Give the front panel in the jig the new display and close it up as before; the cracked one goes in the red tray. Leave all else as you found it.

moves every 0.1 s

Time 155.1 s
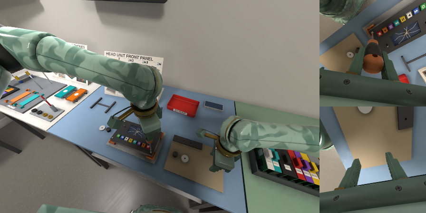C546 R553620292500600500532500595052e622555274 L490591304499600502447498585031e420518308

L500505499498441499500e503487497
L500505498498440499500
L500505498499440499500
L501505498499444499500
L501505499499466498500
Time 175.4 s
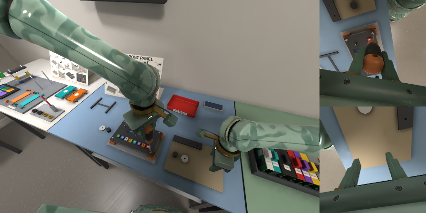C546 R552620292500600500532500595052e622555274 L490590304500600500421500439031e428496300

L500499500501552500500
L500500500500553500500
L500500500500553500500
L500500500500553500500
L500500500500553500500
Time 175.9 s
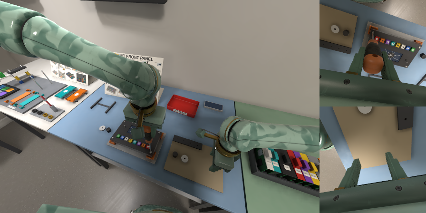C546 R552620292500600500532500595052e622555274 L490590304500600500407500536031e422508305

L500499500500553500500
L500499499501553500500
L500500499501553500500
L500500499500553500500
L500500500500553500500
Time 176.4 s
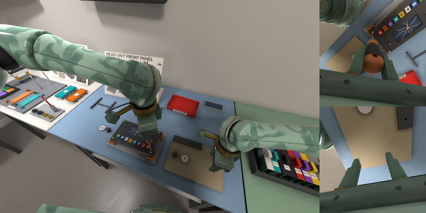C546 R552620292500600500532500595052e622555274 L490590304500600500482500598031e419518308

L500500500501553500500e496522504
L499499499501549500500
L499500499500530500500
L500500499500511500500
hold
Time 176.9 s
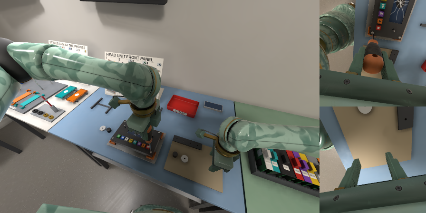C546 R552621292500600500532500595052e622555274 L490591304500600500539500592031e417527309

hold
hold
L499501499
L498502499
L498504499
L499505500500503500500
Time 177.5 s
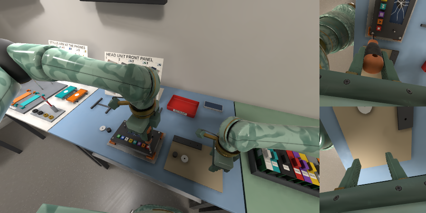C546 R552621292500600500532500595052e622555274 L489592304500600500538500592031e417528309

L500504500500522500500
L500502499500542500500
L500502499500551500500
L499502499500553500500
L499502499500553500500
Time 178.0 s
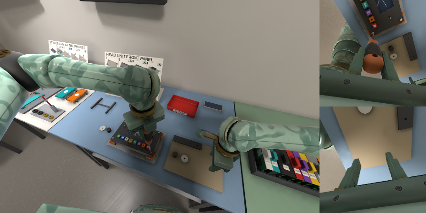C546 R552621292500600500532500595052e622555274 L489593304500600500590500544031e417535310

L499502499500553500500e500524500
L499502499499553501500
L499502499499553501500
L499502499500554501500
L498502499500553501500
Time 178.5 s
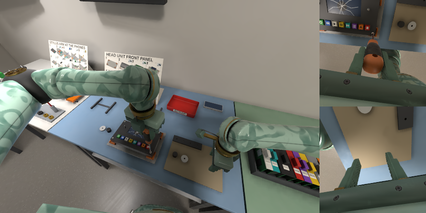C546 R552621292500600500532500595052e622555274 L489593304500600501585500448031e417545310

L498502499500553501500e502522498
L498502499500553501500
L498502499500553501500
L498502500500553502500
L499502500500553502500e507519498
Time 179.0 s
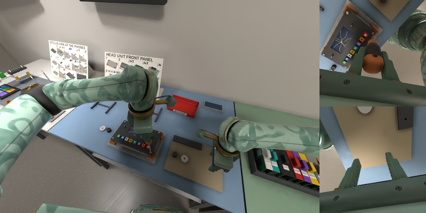C546 R552621292500600500532500595052e622556274 L489593304501600501501501400031e418556308

L499502500500545502500
L499502499500507501500
L498502499499465501500
L499502499499446501500e496483503
L500502499499443501500
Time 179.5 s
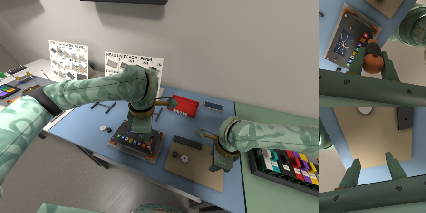C546 R553621292500600500532500595052e622555274 L489593304501600500511500401031e418555309

L500502499499442501500
L500502499499442501500
L500502499499442501500e498481502
L500502499499441501500
L500502500500441501500
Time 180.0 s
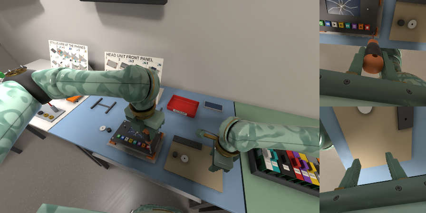C546 R552621292500600500532500595052e622555274 L489593304500600500593500464031e417543310

L500502500500441500500
L500502500500442500500e500484500
L500502500500442500500
L500502500500442501500
L500502500500442501500
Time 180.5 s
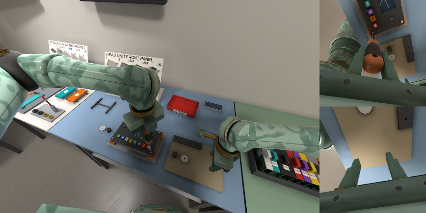C546 R552621292500600500532500595052e622555274 L489593304500600500574500567031e417532310

L499502500500442500500
L499502500500442500500
L499502500499441501500
L499502500499442501500
L499502500500442501500e505485498
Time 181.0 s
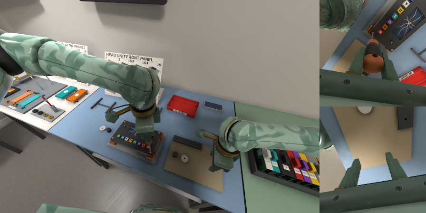C546 R552621292500600500532500595052e622555274 L489593304501600500474500597031e418521308

L499502500500442501500
L499502500499442501500
L499502500499441501500
L499502499499442501500
L499502499500442501500
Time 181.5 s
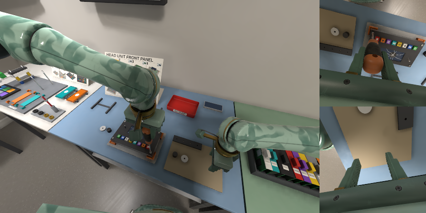C546 R552622292500600500532500595052e621556274 L489593305500600500402500521031e422511306

L499502498500442501500
L499502499499442500500
L499502499499442500500
L499502499499446501500
L499502498499466501500
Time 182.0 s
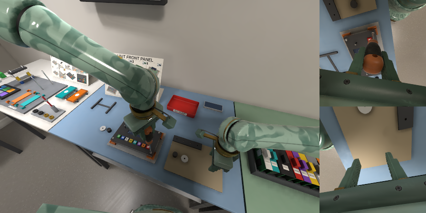C546 R553622292500600500532500595052e622556274 L489593305500600500434500425031e428499302

L499502498499487500500
L499502499
hold
L500501499499500501500
L500493498500504501500
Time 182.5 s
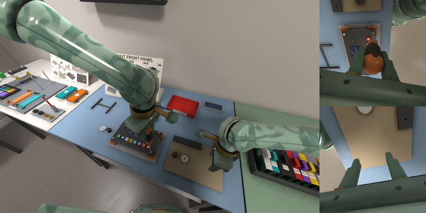C546 R552622292500600500532500595052e622556274 L489593305500600500443500418031e429497301

L499484499500511500500
L495481501500528500500
L490484503500545500500
L487491505500553500500
L485498506500554500500
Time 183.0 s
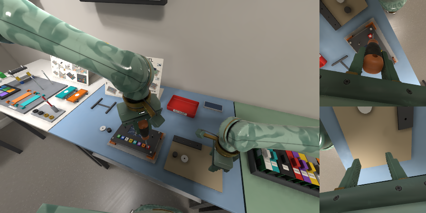C546 R553622292500600500532500595052e622556274 L485585306500600500406500467031e419501300

L484500506500553501500
L483500506501553501500
L481500507501554500500
L480500507500554500500
L479500508500555500500
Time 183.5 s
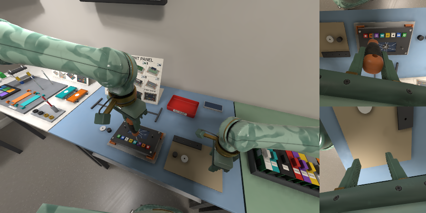C546 R553622292500600500532500595052e622556274 L475586309500600500423500564031e405514300

L479500508500554500500
L478500507501554501500e478526494
L477500507501555501500e479524492
L478500508500554500500
L478500508500554500500
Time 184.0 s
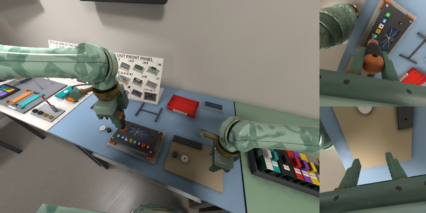C546 R553621292500600500532500595052e622555274 L463585313501600500516500599031e393526295

L478500508501554500500
L478500507501554500500
L479500507501555500500
L480500507501555500500
L480500507501554501500
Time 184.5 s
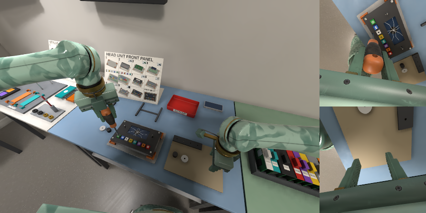C546 R553621292500600500532500595052e622555274 L451585317501600500594499535031e384536289

L481500506501554501500
L483500506500555500500
L485501505500554500500
L487507505500554501500
L488512504501555501500
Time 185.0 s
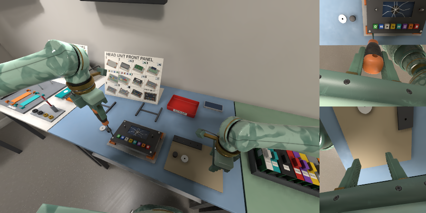C546 R553621292500600500532500595052e622555274 L442587321500600499578500438031e380543284

L493513502500555500500
L498511500500550500500
L500506500500531500500
L500501499500511500500
hold
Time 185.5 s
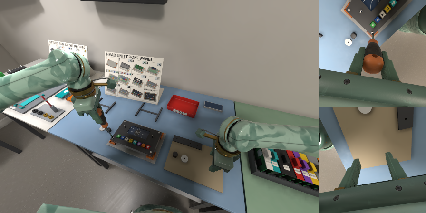C546 R552621292500600500532500595052e622555274 L440591321500600500520500402031e380549283

hold
hold
L500501501
L499503501
L499504501
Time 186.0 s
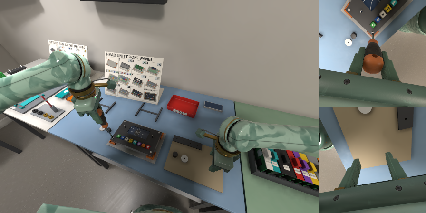C546 R552621292500600500532500595052e622555274 L440592321500600500520500402031e380550283

L499505500500496500500
L500504499500476500500
L500504499500453500500
L500504499500443500500
L500504500500441499500
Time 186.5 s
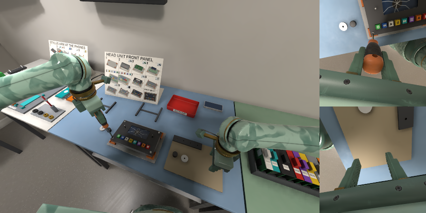C546 R552621292500600500532500595052e622555274 L440593322500600500578500438031e379548283

L501504500500441499500
L501504500500441500500
L501503500500441500500
L500503500500440499500
L500503500500441499500
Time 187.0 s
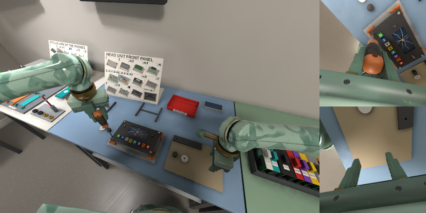C546 R552621292500600500532500595052e622555274 L440593322500600500590500543031e379543283

L500503500500441499500
L501503500500441499500
L501503500500440500500
L500503500500440500500
L500503500500441499500
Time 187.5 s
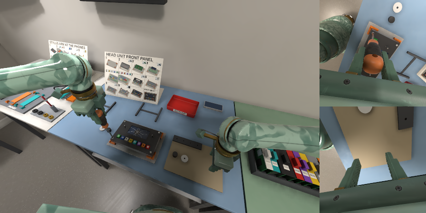C546 R552621292500600500532500595052e622555274 L440593322500600500500500600031e379539283

L500503500500441499500
L500503500500441500500
L500503500500441500500
L500503500500441500500e499491499
L499503500500441499500
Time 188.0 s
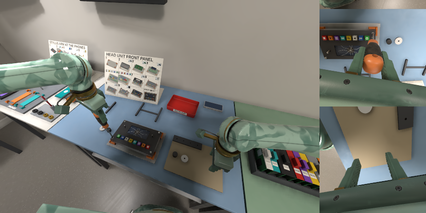C546 R552621292500600500532500595052e622555274 L440593322500600500410500543031e379534283

L499503500500441499500
L500503499500441500500
L500503499500441500500
L500503499500441499500
L500503499499445499500
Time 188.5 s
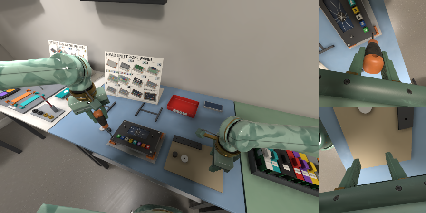C546 R552621292500600500532500595052e622555274 L440593322499600501421500439031e379530283

L500503499499466499500
hold
hold
hold
L500498500499503500500
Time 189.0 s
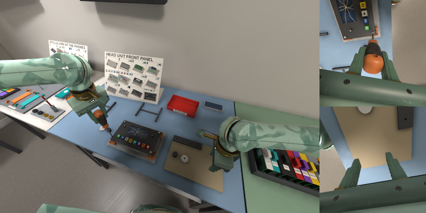C546 R552621292500600500532500595052e622555274 L440593322500600500434500424031e380529283

L500494500499511500500
L500494500500530500500
L500497499501548500500
L500499499500556500500
L500499500500557500500
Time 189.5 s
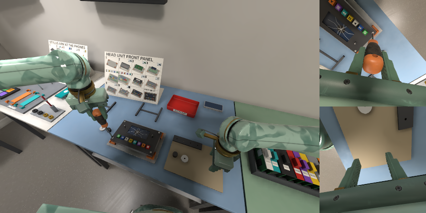C546 R553621292500600500532500595052e622555274 L440591322500600500400500490031e379531282

L500499500500557500500
L500499500500557500500e499506500
L500500500500557500500
L500500500501558500500
L500500499501558500500
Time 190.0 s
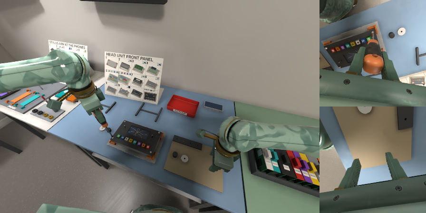C546 R553621292500600500532500595052e622555274 L440591322500600500446500584031e379535282

L500499499501558501500
L500499499500558500500
L500500499500558500500
L500500500501557500500
L500499499501557500500
